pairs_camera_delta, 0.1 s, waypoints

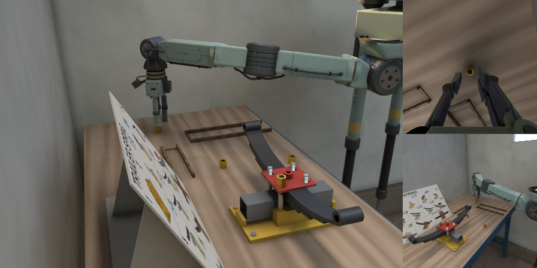R -146 -52 1335, 3 92 39, 19 -39 90, 34. Base. Camera 515, -3 -92 -39

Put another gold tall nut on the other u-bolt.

position x=+1 y=+16 z=+6 rotation rx=+0.0 ry=+0.0 rz=+0.1 | base forward=+0 left=+0 turn_left=+0.0
